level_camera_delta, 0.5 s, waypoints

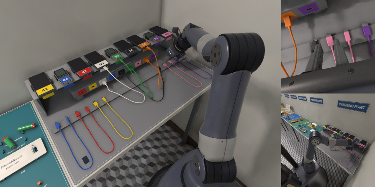R 139 531 757, -33 85 41, 78 0 63, 24. Base. Camera 597, -2 73 68, 100 2 0

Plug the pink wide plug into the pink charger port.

R494543510500499500501 B500500500
